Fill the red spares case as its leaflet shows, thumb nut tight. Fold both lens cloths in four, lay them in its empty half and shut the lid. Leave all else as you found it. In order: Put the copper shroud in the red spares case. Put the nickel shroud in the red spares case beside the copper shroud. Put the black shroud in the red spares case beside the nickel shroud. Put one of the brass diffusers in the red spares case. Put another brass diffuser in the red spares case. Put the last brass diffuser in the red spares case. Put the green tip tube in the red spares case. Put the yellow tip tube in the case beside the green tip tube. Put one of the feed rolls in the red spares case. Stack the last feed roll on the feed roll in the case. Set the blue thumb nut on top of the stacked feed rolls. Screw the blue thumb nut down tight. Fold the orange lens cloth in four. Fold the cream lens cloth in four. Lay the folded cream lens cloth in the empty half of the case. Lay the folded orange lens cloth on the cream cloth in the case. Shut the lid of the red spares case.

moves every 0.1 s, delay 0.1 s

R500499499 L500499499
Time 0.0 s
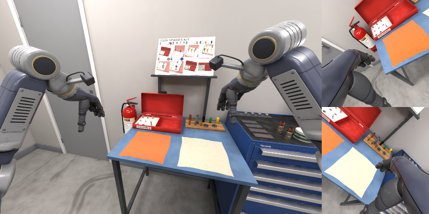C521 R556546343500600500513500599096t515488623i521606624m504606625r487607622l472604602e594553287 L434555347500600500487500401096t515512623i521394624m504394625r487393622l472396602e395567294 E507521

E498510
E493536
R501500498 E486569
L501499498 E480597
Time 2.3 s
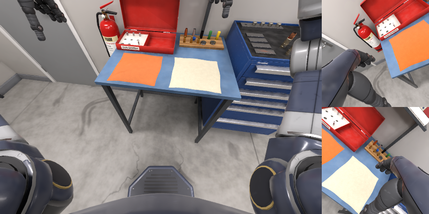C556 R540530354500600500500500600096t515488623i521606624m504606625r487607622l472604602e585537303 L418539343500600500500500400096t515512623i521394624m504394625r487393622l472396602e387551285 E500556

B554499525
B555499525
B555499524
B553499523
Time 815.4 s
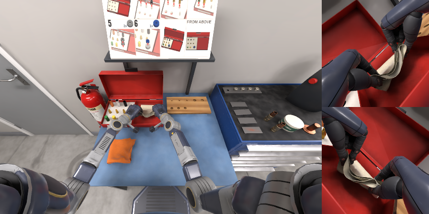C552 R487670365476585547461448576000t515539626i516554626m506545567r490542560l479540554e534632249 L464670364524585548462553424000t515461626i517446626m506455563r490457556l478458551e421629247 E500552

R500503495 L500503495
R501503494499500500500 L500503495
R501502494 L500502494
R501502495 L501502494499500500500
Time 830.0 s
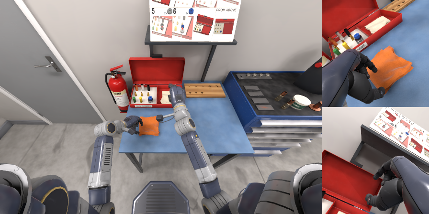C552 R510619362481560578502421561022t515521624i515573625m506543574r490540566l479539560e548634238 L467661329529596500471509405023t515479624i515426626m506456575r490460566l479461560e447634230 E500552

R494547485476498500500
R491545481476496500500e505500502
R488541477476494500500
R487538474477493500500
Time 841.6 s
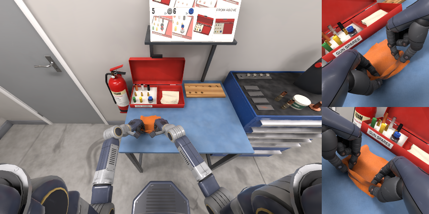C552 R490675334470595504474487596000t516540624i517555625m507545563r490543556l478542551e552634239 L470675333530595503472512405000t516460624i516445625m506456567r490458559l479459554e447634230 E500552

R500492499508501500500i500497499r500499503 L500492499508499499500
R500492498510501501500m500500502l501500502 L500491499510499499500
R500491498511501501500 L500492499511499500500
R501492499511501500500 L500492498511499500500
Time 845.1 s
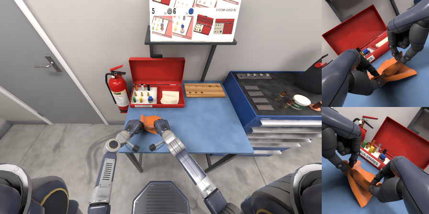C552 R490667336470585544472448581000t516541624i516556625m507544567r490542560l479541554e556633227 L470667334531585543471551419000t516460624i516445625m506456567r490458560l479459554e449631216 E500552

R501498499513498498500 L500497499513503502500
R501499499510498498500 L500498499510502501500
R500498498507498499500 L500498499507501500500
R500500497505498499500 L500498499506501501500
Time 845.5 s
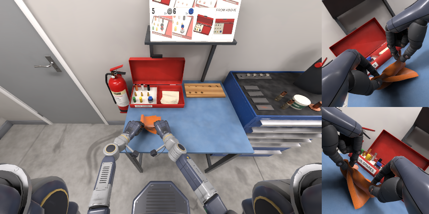C552 R490667336471579555469438572000t515541624i516556625m507544567r490542560l479541554e554633224 L469666334531579553468562428000t516460624i516445625m506456567r490458560l479459554e449630214 E500552

R501502497505499499500e471495484 L500498499506501501500
R500498499505499500500e462493485 L500498499505501500500
R499495502504500500500 L500499499503501500500
R499497502502500500500
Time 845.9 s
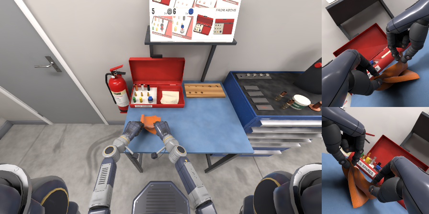C552 R490666335470575559467434567000t515541624i516556625m507544567r490542560l479541554e543631218 L469666335531575559466567433000t516460624i516445625m506456567r490458560l479459554e450630214 E500552

hold
hold
hold
hold
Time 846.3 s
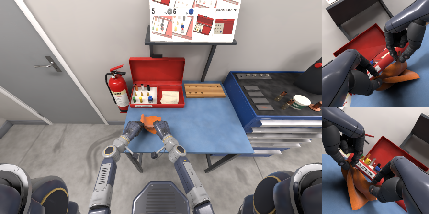C552 R489666336470574560467433566000t515541624i516556625m507544567r490542560l479541554e540631218 L469666335531574559466567434000t516460624i516445625m506456567r490458560l479459554e450630214 E500552

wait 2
R501499499
hold
R501502498 L501502498
R500505497499500499500 L501505497499500501500
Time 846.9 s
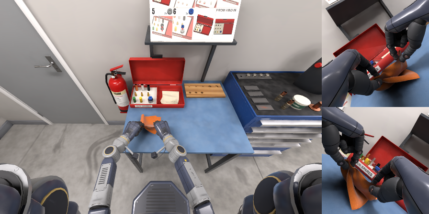C552 R490666336470574560467433567000t515541624i516556625m507544567r490542560l479541554e541631218 L469666335531574559466567434000t516460624i516445625m506456567r490458560l479459554e450630214 E500552

R500507497 L501507497
R500507497499500500500 L500507497499500501500
R500507497498500500500 L500507497499500501500
R500507496 L500507497498500501500
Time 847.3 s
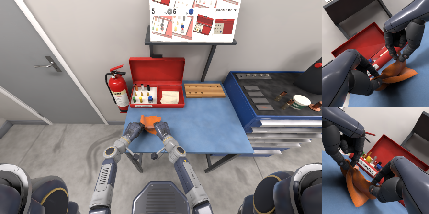C552 R490669335471575559466434567000t515541624i516556625m507544567r490542560l479541554e539630217 L470669334530576558465565433000t516460624i516445625m506456567r490458560l479459554e450630214 E500552

R501506497499500499500 L501506497
R501505497499500499500 L501505497
R501505498499500499500 L501504497499500500500
R500505497 L500504497
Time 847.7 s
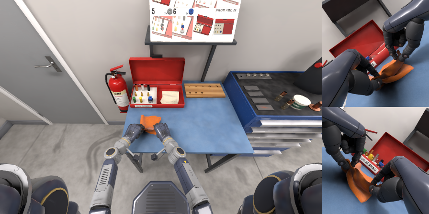C552 R490672334472577557466436569000t515541624i516556625m507544567r490542560l479541554e539630217 L470672333530577557464564432000t516460624i516445625m506456567r490458560l479459554e450630214 E500552

R500504497499500500500 L500505498499500501500
R500504497 L500505498
R501504498499500499500 L501504498499500501500
R500504498 L501504497
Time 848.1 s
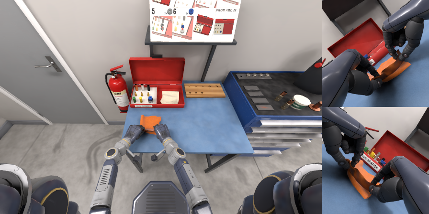C552 R490674333472578556465437570000t515541624i516556625m507544567r490542560l479541554e539630217 L470674332529578555464562431000t516460624i516445625m506456567r490458560l479459554e450630214 E500552

R501503499
hold
hold
hold
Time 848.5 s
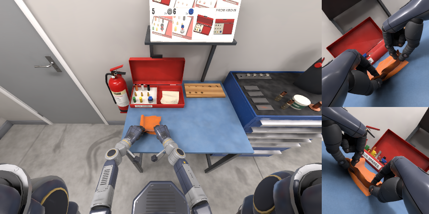C552 R490676333472579555465438570000t515541624i516556625m507544567r490542560l479541554e539630217 L470675332529579555464562430000t516460624i516445625m506456567r490458560l479459554e450630214 E500552

hold
R500499499
B499500500
B498500500
B496500500
B494500500
B492500500
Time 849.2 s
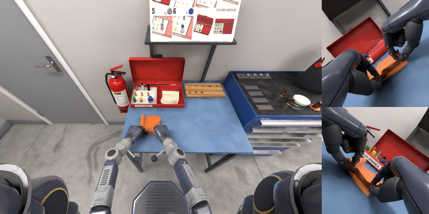C552 R490676333472579555465438570000t515541624i516556625m507544567r490542560l479541554e539630217 L470675331529579555464562430000t516460624i516445625m506456567r490458560l479459554e450630213 E500552

B491500500
B490500500
B489500500
B487501500
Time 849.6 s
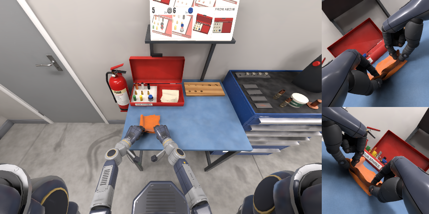C552 R490675333472578555465438570000t515541624i516556625m507544567r490542560l479541554e539630216 L470675332529579555464562430000t516460624i516445625m506456567r490458560l479459554e450630213 E500552

B486501501
B485500501
B485500500
B484500500
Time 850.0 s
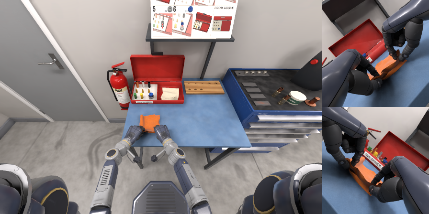C552 R490675333472579555465438570000t515541624i516556625m507544567r490542560l479541554e539630216 L470675332529579555464562430000t516460624i516445625m506456567r490458560l479459554e450630213 E500552

B484500500
B484500500
B484501500
B484501500
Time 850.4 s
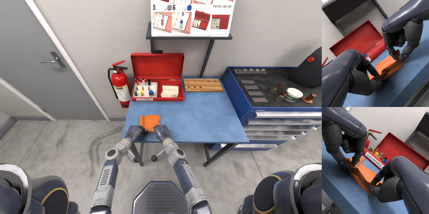C552 R490675333472579555465438570000t515541624i516556625m507544567r490542560l479541554e538630216 L470675332529579555464562430000t516460624i516445625m506456567r490458560l479459554e450630213 E500552

B484500500
B485500500
B486500500
B487500500
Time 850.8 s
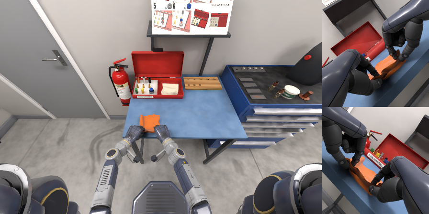C552 R490675333472579555465438570000t515541624i516556625m507544567r490542560l479541554e539630217 L470675332529579555464562430000t516460624i516445625m506456567r490458560l479459554e450630214 E500552

B487500500
B489500500
B490500501
B492500501
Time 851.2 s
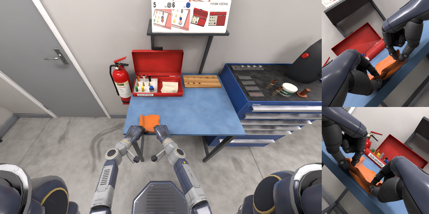C552 R490675333472578555465438570000t515541624i516556625m507544567r490542560l479541554e539630217 L470675332529579555464562430000t516460624i516445625m506456567r490458560l479459554e450630214 E500552

B494500500
B495500500
hold
hold
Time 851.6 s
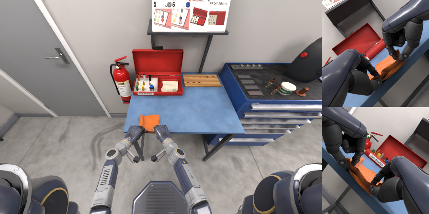C552 R490675333472578555465438570000t515541624i516556625m507544567r490542560l479541554e539630217 L470675332529579555464562430000t516460624i516445625m506456567r490458560l479459554e450630214 E500552

hold
R500500496 L500500496
R500500492 L500499493
R500499490 L500499491
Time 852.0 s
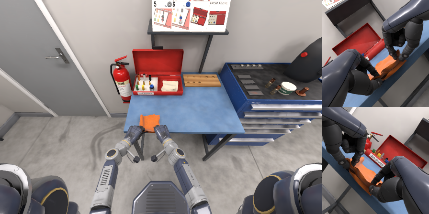C552 R490676332472579555465438570000t515541624i516556625m507544567r490542560l479541554e538630216 L470675331529579555464562430000t516460624i516445625m506456567r490458560l479459554e450630213 E500552

R501499491 L500499490
R500499492 L500500491
R500500492 L500500492
R500500497
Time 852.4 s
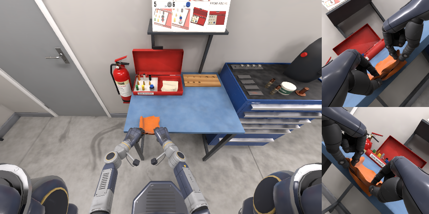C552 R490675329472578556465438570000t515541624i516556625m507544567r490542560l479541554e536629213 L470675328529579555464562430000t516460624i516445625m506456567r490458560l479459554e451629210 E500552

R500499502
R501499505
R501499505
R500499505
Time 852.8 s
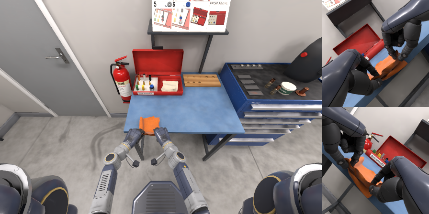C552 R490675329472578556465438570000t515541624i516556625m507544567r490542560l479541554e537629213 L470675327529579555464562430000t516460624i516445625m506456567r490458560l479459554e451629209 E500552

R500499504
R501499505 L500500500
R500499504
R501499502
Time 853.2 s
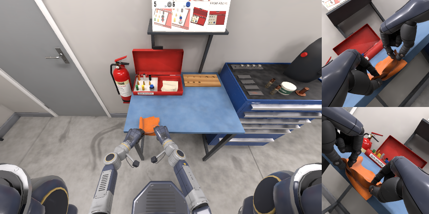C552 R490675332472579555465438570000t515541624i516556625m507544567r490542560l479541554e539630216 L470675327529579555464562430000t516460624i516445625m506456567r490458560l479459554e451629210 E500552

hold
hold
hold
hold
R500501499498500499500
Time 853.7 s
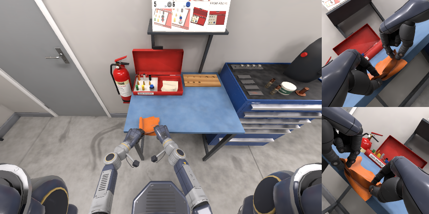C552 R490675332472579555465438570000t515541624i516556625m507544567r490542560l479541554e539630217 L470675327529579555464562430000t516460624i516445625m506456567r490458560l479459554e451629210 E500552

R499501500497501499500
R501501500497502498500 L501499499
R501501499496502498500e530505513
R499499501496501498500
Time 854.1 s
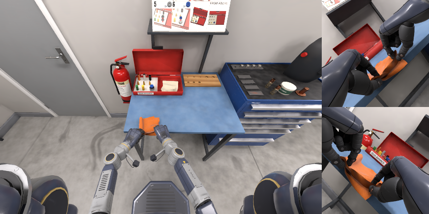C552 R491676332476582552465443574000t515541624i516556625m507544567r490542560l479541554e548632220 L470675327529579555464562430000t516460624i516445625m506456567r490458560l479459554e451629210 E500552

R497499502495502498500t500504499i501496499
R496502501493502497500t500503499
R497502500492502496500
R497502500491503496500i500497499
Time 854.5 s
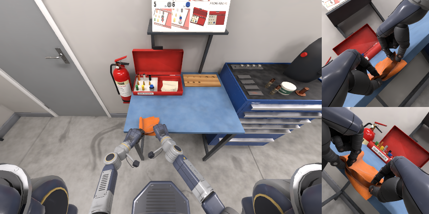C552 R489677333480587546465450579000t515540624i517555625m507544567r490542560l479541554e553633225 L470676327529579555464562430000t516460624i516445625m506456567r490458560l479459554e451629209 E500552

R497502500491503496500
R497503499492503497500
R499502498495503498500t500501500i500499500m499499501r500499502l500500501
R501502497t500496500i500502500m499500502r500499504l501498503
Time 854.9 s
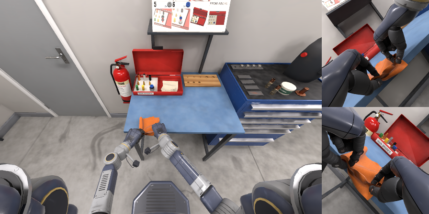C552 R489678333487593535467462587000t515541624i516556625m507544568r490541560l479541554e554634232 L470676327529579555464562430000t516460624i516445625m506456567r490458560l479459554e451629210 E500552

R501502496500502500500t500493501i499504500m499501504r500499505l500499503
R501501496500503500500t500493501r500499505
R501500496501502500500t500493500i499507500m500500502r500500502l500500502
R501501497502502501500m500500502r500500501l500500502
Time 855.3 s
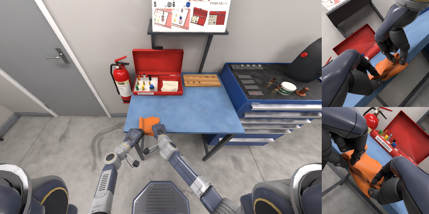C552 R489679331488593536470462587004t515533624i516560625m506545572r490540566l479540557e554634231 L470676327529579555464562430000t516460624i516445625m506456567r490458560l479459554e451629209 E500552

R500501497503502501500t500495500i499508500
R500501496503502501500t500496500m500499501l500500501
R501501496503503501500t500496500m500499501
R501502496504503501500t500495500i500503500
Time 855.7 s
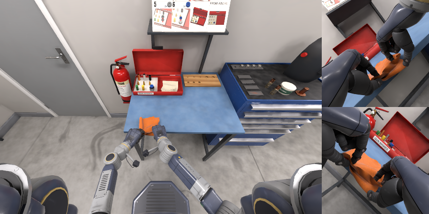C552 R489679331488591540473458587013t515528624i515568625m506544573r490540566l479539559e555634229 L470675327529579555464562430000t516460624i516445625m506456567r490458560l479459554e451629209 E500552

R501502497505503501500m500499501
R500502497506502502500t500496500i500503500
R500503496508503502500
R500504496509504502500t500496500i500504500
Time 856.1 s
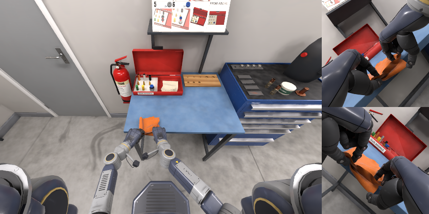C552 R489680330487587547477451584018t515524624i515570625m506543574r490540566l479539559e555634228 L470675327529579555464562430000t516460624i516445625m506456567r490458560l479459554e451629210 E500552

R500504496511504503500
R500505497513503503500
R500505498515502503500
R499504500516502504500
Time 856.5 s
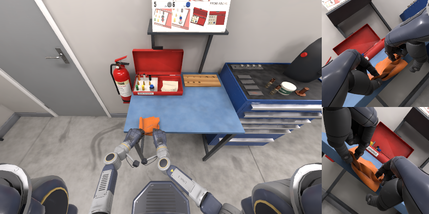C552 R489682329487577562483437576023t514521624i515574625m506543574r490540566l479539559e556634228 L470675327529579555464562430000t516460624i516445625m506456567r490458560l479459554e451629210 E500552

R499504500516502504500
R499504500516502503500
R498504500516502503500
R499505501515503503500
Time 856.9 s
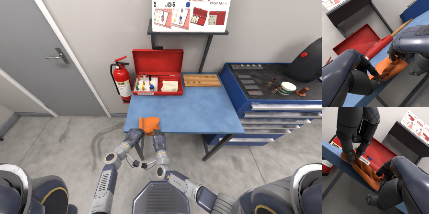C552 R488683330485557581490418556023t514521624i515574625m506543574r490540566l479539559e554634239 L470675327529579555464562430000t516460624i516445625m506456567r490458560l479459554e451629210 E500552

R500505501514503503500
R500504501513502502500
R500503502512503501500i500499500
R500502501509503501500
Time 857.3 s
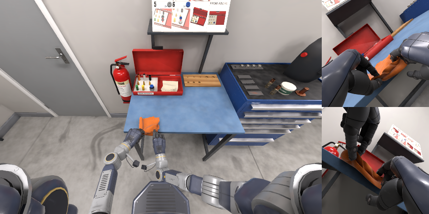C552 R488684331486541590494409540023t514521624i515574625m506543574r490540566l479539559e548633251 L470675327529579555464562430000t516460624i516445625m506456567r490458560l479459554e451629209 E500552

R500500500505502501500i499498500
Ri500499500
hold
hold
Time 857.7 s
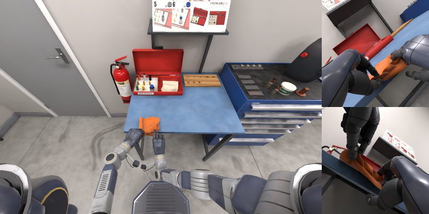C552 R488684331488534593496406534023t514520624i515573625m506543574r490540566l479539559e538631257 L470675327529579555464562430000t516460624i516445625m506456567r490458560l479459554e452629209 E500552

hold
hold
hold
R500501499
hold
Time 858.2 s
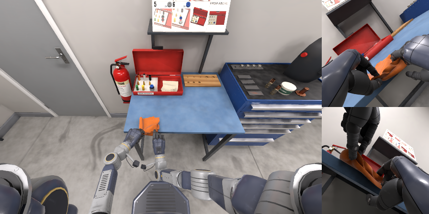C552 R488684331488534593496406534023t514520624i515574625m506543574r490540566l479539559e538631256 L470676327529579555464562430000t516460624i516445625m506456567r490458560l479459554e451629209 E500552

hold
hold
R500498500t501502500i500498500
R500497500t501506499i501494499m500500498r500500499l500500499
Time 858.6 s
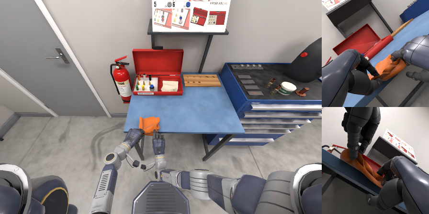C552 R488685331488534593496406534023t515520624i515574625m506543574r490540566l479539559e537631257 L470676327529579555464562430000t516460624i516445625m506456567r490458560l479459554e451629209 E500552

R501497500t501500500i500499500m500501500r499500500l500500501
R501498500t500504500i500496500m500500499r500500499l501500500
R500498500499499500500t499501501i499498501m500500501r500500501l500500501
R500497500498498499500t500503500i500496500
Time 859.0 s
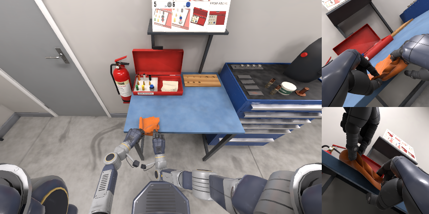C552 R488684332488535593496406534018t515524624i515571625m506543573r490540565l479539559e539631256 L470675327529579555464562430000t516460624i516445625m506456567r490458560l479459554e451629209 E500552

R501497500497498499500t500504500i500495500
R502496499496498500500i500495499r500500499
R501496499495497500500t500502500i500496500r499500500
R501496499494497499500i500497499
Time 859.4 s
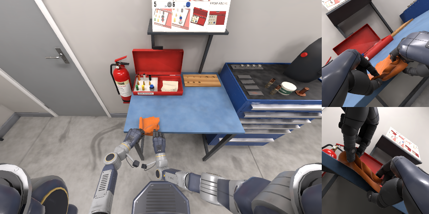C552 R488683332485541590493409541012t515528624i515567625m506543574r490540566l478539560e549633251 L470675327529579555464562430000t516460624i516445625m506456567r490458560l479459554e451629209 E500552

R501495500493498498500t500505499i500493499m500500499r500500499l501500499
R500495500492498499500t500504500i500495500m500500501r501500500l501500500
R500496500493498499500
R501497499495498499500t500502500i501496500r500500501
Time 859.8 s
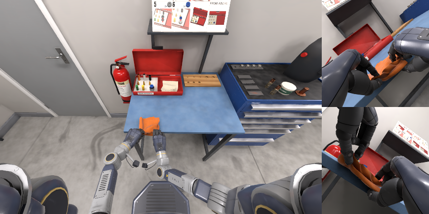C552 R488681332483550585491414549006t515532624i515562625m506543574r490540566l479539559e553634244 L470675327529579555464562430000t516460624i516445625m506456567r490458560l479459554e451629209 E500552

R501498499496498499500t500503500i501495500
R500498500495499499500t500503500i501495500
R500497501493499499500t499503501i500494500
R501497500490498498500t500503500i501493499
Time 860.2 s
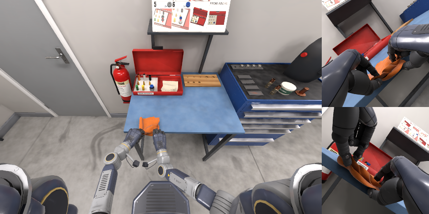C552 R488681332483557580488418556002t515534624i516559626m506543575r490540566l479539560e555634237 L470676327529579555464562430000t516460624i516445625m506456567r490458560l479459554e451629210 E500552

R501496501488498497500t500504500i501492499
R501497501487498497500t500506500i500497499
R501497501487497497500i500497499
R501497501487497496500t500507500
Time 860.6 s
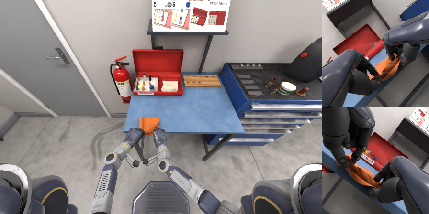C552 R489679333483573566482432571000t515538625i516559627m506543575r490540566l479539560e555634228 L470675327529579555464562430000t516460624i516445625m506456567r490458560l479459554e451629210 E500552

R500497502487498496500t500508499
R500497501489498497500t500506498i501493498m500500499
R500498500494498499500t501511496i502488496m500500497r500500498l500500498
Rt501508497i502490497r500500497
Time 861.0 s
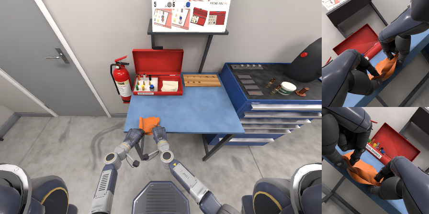C552 R489679333484582554477443579000t515539626i516558627m506543574r490540566l479539560e554634227 L470675327529579555464562430000t516460624i516445625m506456567r490458560l479459554e451629210 E500552

Rt501509497i502490497m500500497r500500497l500500497
R500501499t500509497i502489497m500500497r500500497
Rt500510497i501488497m500500497r500500497l500500498
Rm500500497r500500497l500500498
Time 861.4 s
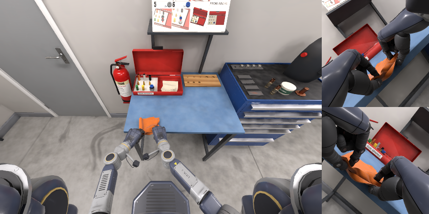C552 R488678333484583554477444579000t516540625i516558627m506543570r490540562l479540556e554634227 L470675327529579555464562430000t516460624i516445625m506456567r490458560l479459554e451629210 E500552

Ri502488496m500500497r500501498l500501498
Rl500501498
hold
Rr500501499
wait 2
R500501499 L500499500
R500500498
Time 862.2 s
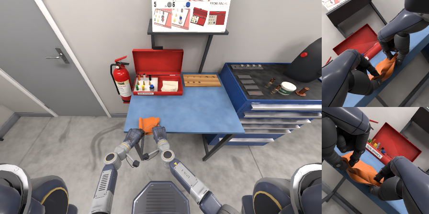C552 R488678333484583554477444579000t515539625i516557626m506544567r490541559l478541554e554634227 L470675327529579555464562430000t516460624i516445625m506456567r490458560l479459554e451629210 E500552

R500499498 L500498499
R501498498t500511496i502488496m500501500 L500498499
R501497498t500512496i502487496m500501499r499501499
R501497498t500513495i502486495m500501498r499501498l500501499 L500498499
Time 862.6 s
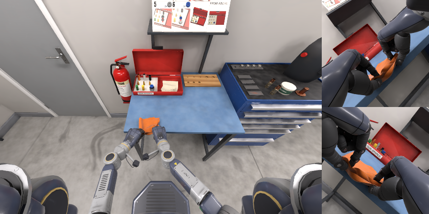C552 R488678332484583554477444579000t515540625i516557626m506544567r490541559l478541554e554633226 L470675327529579555464562430000t516460624i516445625m506456567r490458560l479459554e451629209 E500552

R501495498501499500500t500514495m500500497l500501498 L500496500
R501492499502498500500m500500497r500501498 L500494501501499499500
R501491499503497501500 L500493501502499499500
R501491499504497501500l500500499 L500493501
